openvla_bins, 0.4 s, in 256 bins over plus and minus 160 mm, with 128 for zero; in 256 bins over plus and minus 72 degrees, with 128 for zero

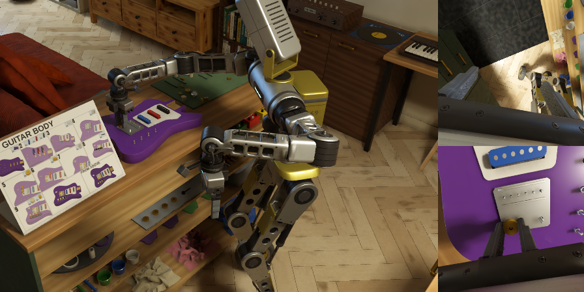R -396 -91 2006, -4 81 59, 78 39 -48, 24. L -25 153 1407, -4 81 59, -23 -58 78, 110. Base. Camera 1189, 4 -81 -59

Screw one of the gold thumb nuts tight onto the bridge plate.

128 128 128 128 128 128 82 128 128 128 128 128 128 255 128 128 128
